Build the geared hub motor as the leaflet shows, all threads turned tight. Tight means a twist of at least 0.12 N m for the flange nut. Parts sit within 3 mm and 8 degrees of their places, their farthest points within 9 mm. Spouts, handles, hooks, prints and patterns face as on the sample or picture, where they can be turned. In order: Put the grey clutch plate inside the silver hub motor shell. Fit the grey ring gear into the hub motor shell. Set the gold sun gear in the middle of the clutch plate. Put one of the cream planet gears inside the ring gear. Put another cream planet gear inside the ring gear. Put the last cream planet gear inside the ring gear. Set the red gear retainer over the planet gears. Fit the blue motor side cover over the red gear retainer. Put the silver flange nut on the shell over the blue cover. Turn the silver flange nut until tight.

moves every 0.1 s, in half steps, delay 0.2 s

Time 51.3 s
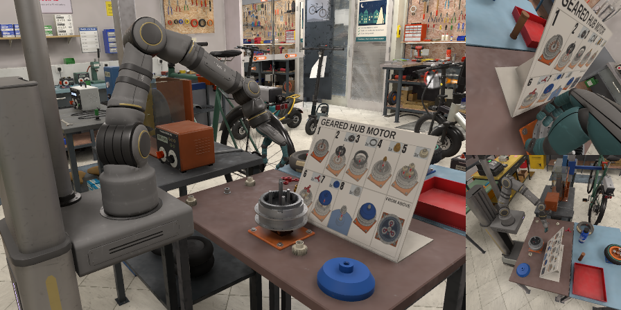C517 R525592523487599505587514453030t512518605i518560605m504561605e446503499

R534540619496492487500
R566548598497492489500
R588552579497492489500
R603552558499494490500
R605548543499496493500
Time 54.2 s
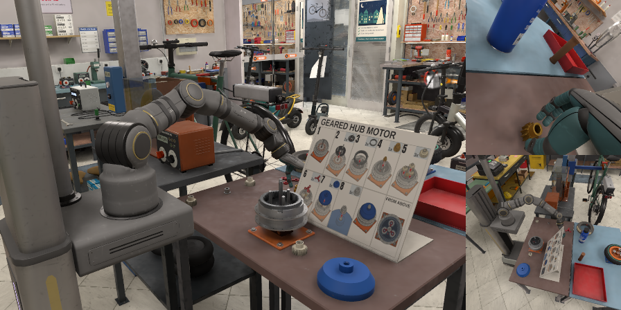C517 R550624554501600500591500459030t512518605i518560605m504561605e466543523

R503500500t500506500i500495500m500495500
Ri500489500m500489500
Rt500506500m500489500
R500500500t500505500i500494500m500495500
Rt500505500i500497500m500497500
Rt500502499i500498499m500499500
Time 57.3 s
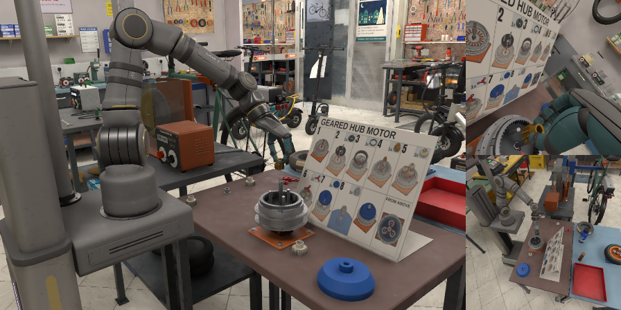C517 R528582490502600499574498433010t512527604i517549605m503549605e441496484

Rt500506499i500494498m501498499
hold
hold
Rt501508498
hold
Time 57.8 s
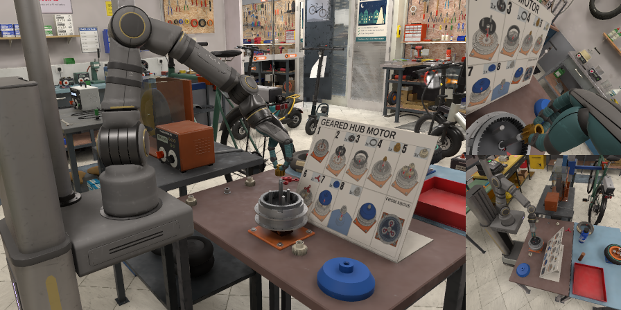C517 R527582485501600498573498431011t511526605i518549605m504549605e442496481

hold
R501500501t502509497
hold
Rm500497498
Ri499494498
Rt502509498
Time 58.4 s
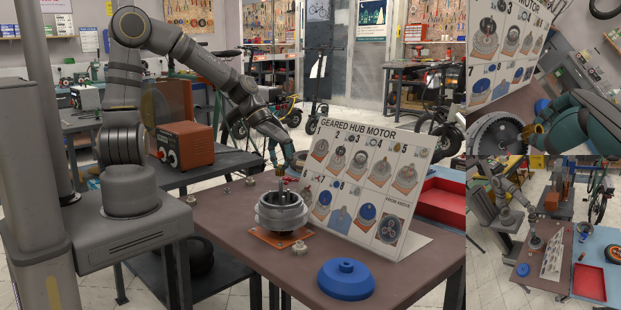C517 R527582485501600498573498431010t512526604i518549605m504549605e442496482

Rt502510498i499493498
Rt502510497
R501502501501506499500
R503504500501514499500t502511497
R503506500503522497500i500492497m500497499
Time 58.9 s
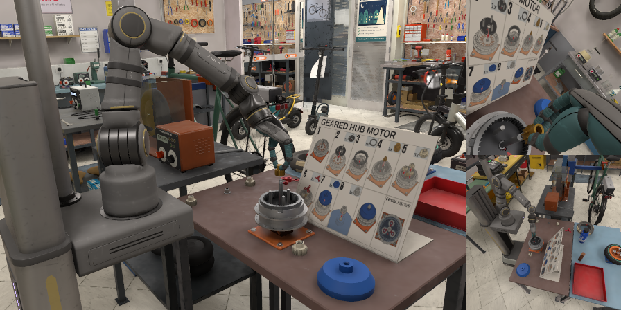C517 R527582485501600498573498431010t512526604i517549605m504549604e442496482

R504508499503526497500
R503514497503524497500
R501518499
R501528499
R501538499
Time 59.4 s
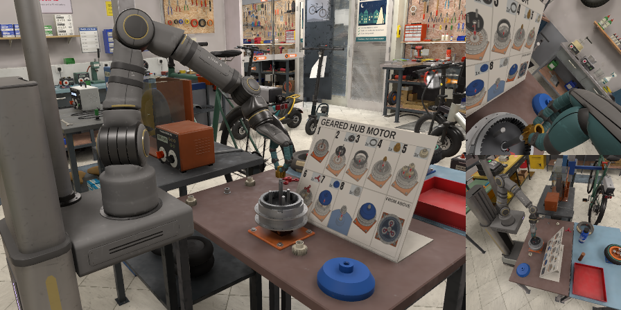C517 R528584485503600500561498421010t512526604i518549605m504549604e443498489

R501552499
R501564499
R500566500
R500558500
R500546500
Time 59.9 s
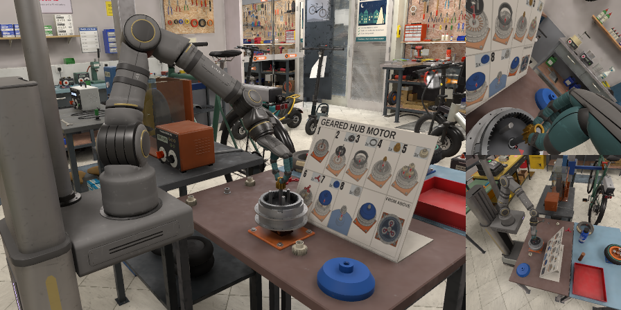C517 R528594485503600500560498420010t512526604i518549605m504549604e446503498

R501538499
R501530499t501507498i499495498m500498499
Rt501508498i499494498
Rt501507498i499495498
Rt501508498i500494498
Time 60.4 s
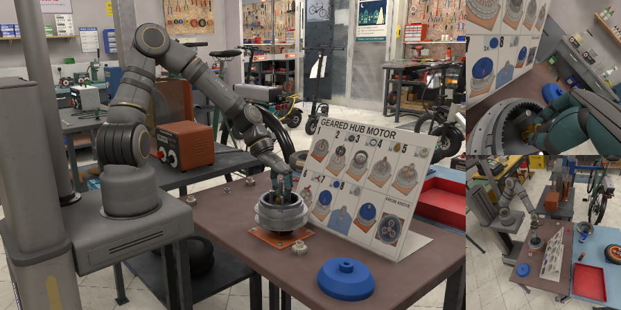C517 R528604485503600500560498420010t512526604i518549605m503549604e449506503

Rt502510497
Rt502511497i500493498
Rt501505499i499496499m500499500
R500500500t500499500i499500500m500499500
R500490500i499501500m500501500
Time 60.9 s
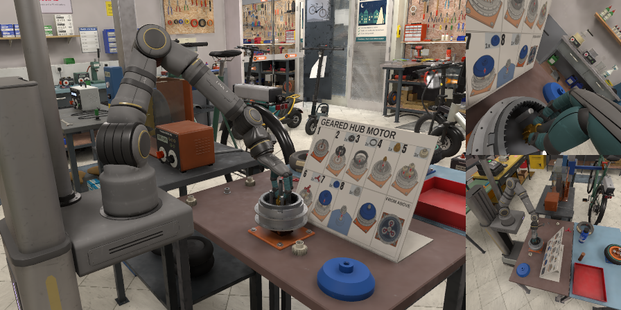C517 R528604485503600500560498420010t513526604i518549605m503549604e449506503

R500474500t500498500i500502500m500502500
R501446501t500498500i500502500m500503500
R503416506500498500500t500497500i500503500m500503500
R507402527500492500500t500492500i500510500m500509500
R515404558499482501500t500494500m500509501
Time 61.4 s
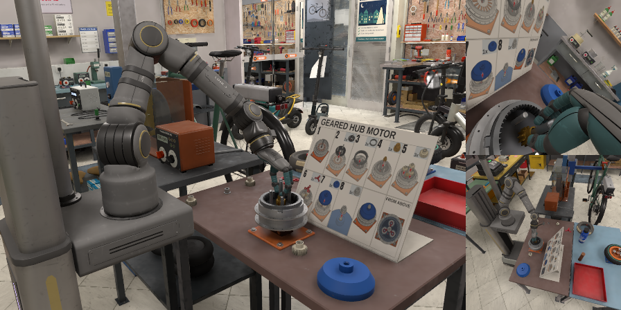C517 R528596486504600500560498420016t512523605i517552606m503552604e446503498

R524426589499474501500
R529456615499466501500i500503500
R525482630500460503500m500502500
R515496637501458501500m500501500
R500500639501456501500
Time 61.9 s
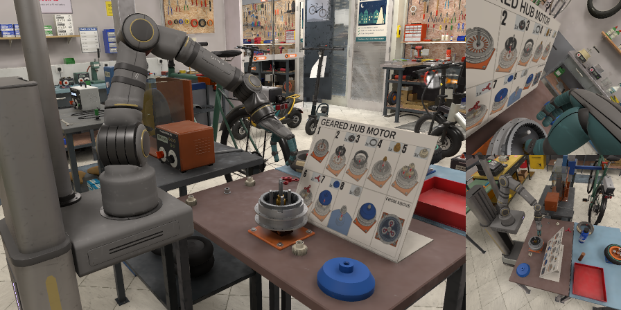C517 R532582504503600500574498433031t512517604i518561606m503561605e444501495

R484502637501456501500t501500500
R469502636501454501500
R460502633501454501500
R454502630500456500500
R453502631499456501500
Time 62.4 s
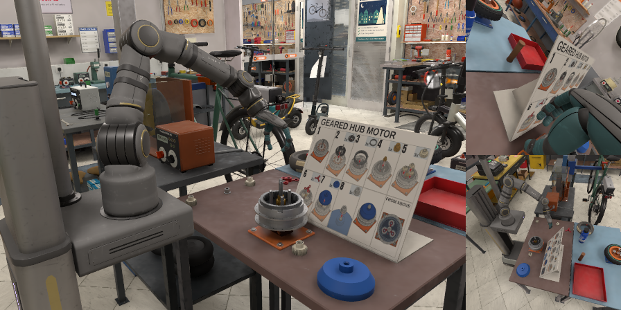C517 R527582536501600501593499463032t513517604i518561606m503562605e443504501

R452502630499456501500
R452502630500456503500
R452502627501458501500
R454502624501458501500
R460502607501464501500
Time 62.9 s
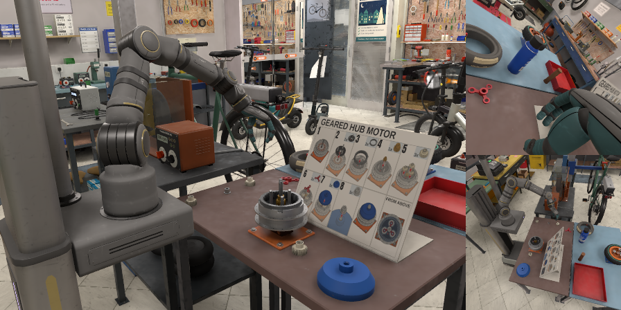C517 R517583563500600500600500494032t513517604i518561606m503562605e441508507

R470500583501472501500
R482500552500482500500
R491500525500490500500
hold
hold
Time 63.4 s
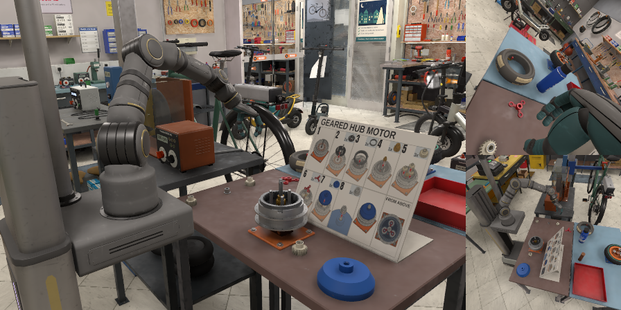C517 R511583577500600499599500511032t513517604i518561606m503562605e441512512

R501498499
hold
R501502499
R501514499e499514501
R501532499e499532501
R501550499e499548501
R501564499e499556504
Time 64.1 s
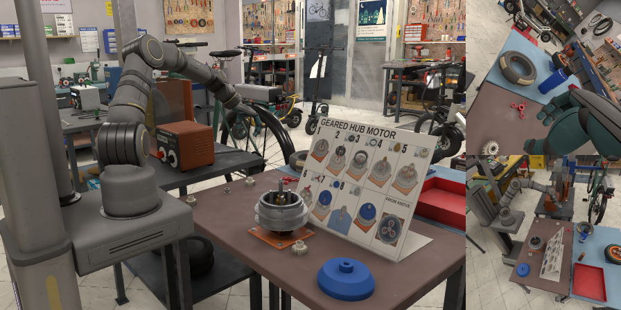C517 R511585578500600500599500511032t513517604i518561606m503562605e441513512

R501562499e500556503
R501556499e499554501
R501550499e500552500
R501550499e500552500
R501550499e500552500
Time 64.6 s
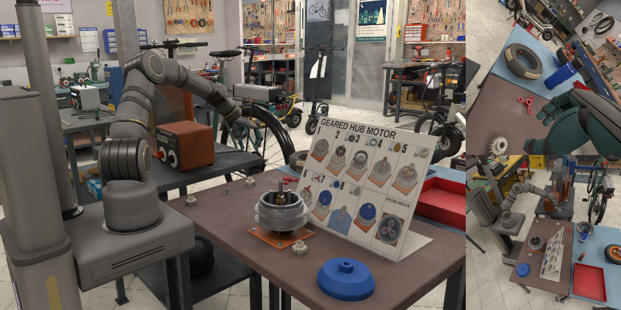C517 R511597578500600500599500511032t513517604i518561606m503562605e441525512

R501550499e500552500
R501542499e500550497
R501528499e500540494
hold
hold
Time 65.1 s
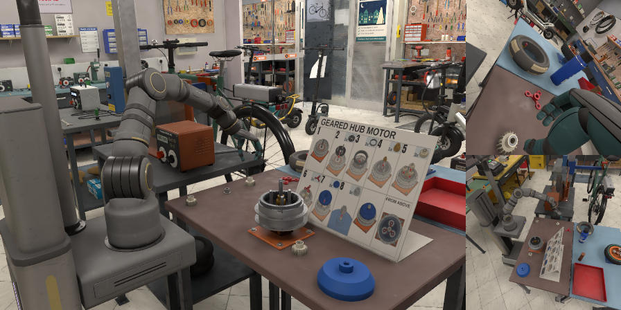C517 R511607578500600500599500511032t513517604i518561606m503562605e441536512

hold
hold
hold
R501518499
R500538497
R500564497501500501500
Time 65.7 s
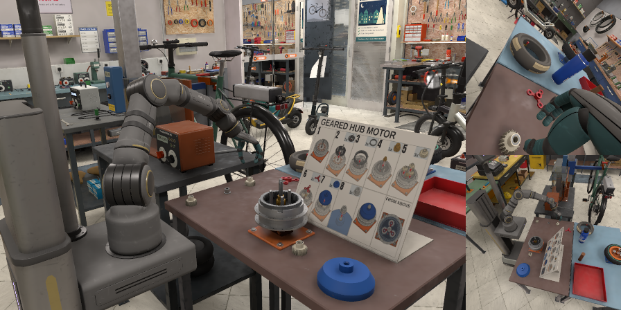C517 R511608578500600500599500511032t513517604i518561606m503562605e441537512

R499578499
R500574497
R500558497
R501532499
hold
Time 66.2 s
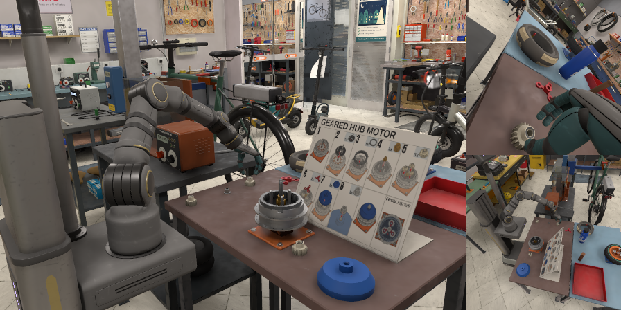C517 R511622577500600500599500511032t513517604i518561606m503562605e441541516

hold
hold
Rt500503500i500496500m500497500
Rt500509500i500491500m500492500
R501500499t500504500i500496500m500498500
Rt501511498i500493498m500496499
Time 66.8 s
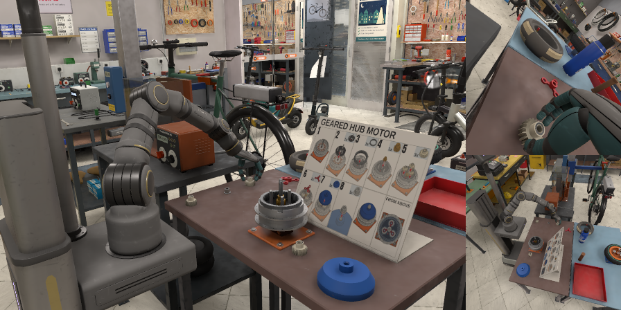C517 R511624577500600500599500511029t513519605i518559606m503560605e441542517

Rt502520493i500487495m500493497
Rt502524491i499484494m500491497
Rt502517493i499487496m500494498
Rt501512496i499489497m500496499
hold
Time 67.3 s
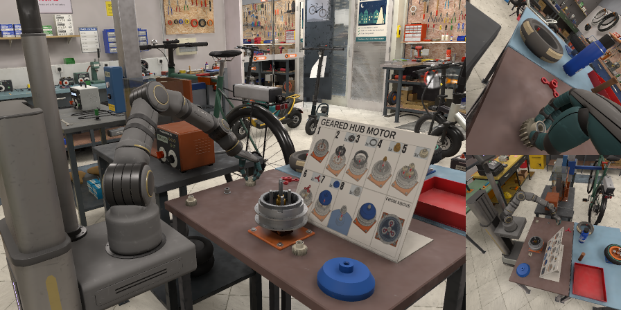C517 R511625577500600500599500511011t513529603i517552604m503553604e441542517

hold
Rt502513495
hold
R500496497
R500484497
R501466493
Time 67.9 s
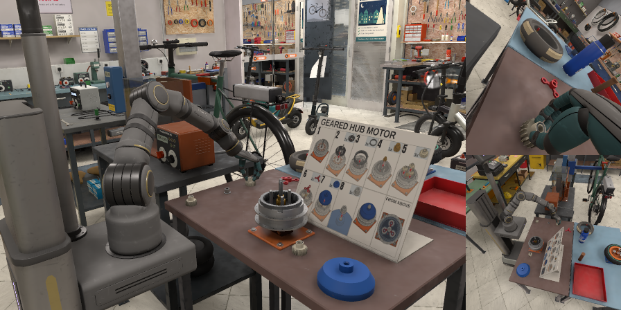C517 R511624577500600500599500511011t513529603i517552605m503553604e441542517

R506448469500502500500
R511436438500506500500
R517432407500510500500
R521434388500512500500t502514495i500489496
R521436380499512499500t502516494i500487495m501495498
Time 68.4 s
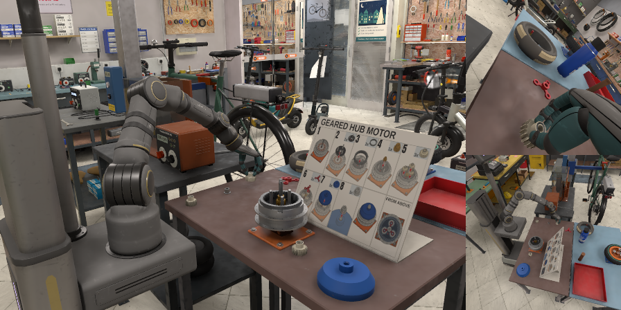C517 R512616571500600500600500509011t513529603i517552605m503553604e440535509

R521436377499512499500t502519492i499485494
R520436376499512499500t502520492m501494498
R521436377500512500500t503521491i499484493m500492497
R521436377500512500500
R521436377500512500500
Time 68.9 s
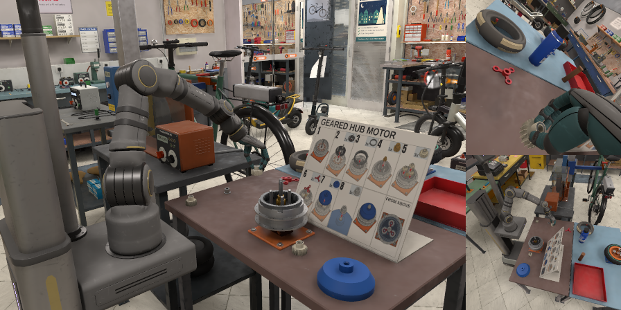C517 R516602546501600500600499501010t513529603i517551605m504553604e439523490

R521436377497512500500
R521438377497512500500
R521436377497512500500
R523436376500514500500
R521436377500514500500
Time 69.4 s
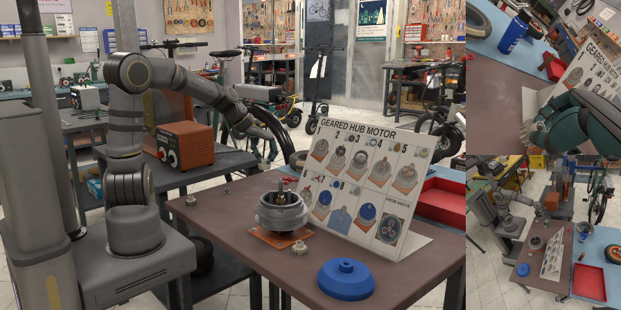C517 R521589521501600500600499492009t512529603i519551604m503552604e441519464

R523438378499514499500e489520404
R523442378499512499500
R523454378499512499500
R520488387500512500500t505522491i497484494
R516528405497510500500
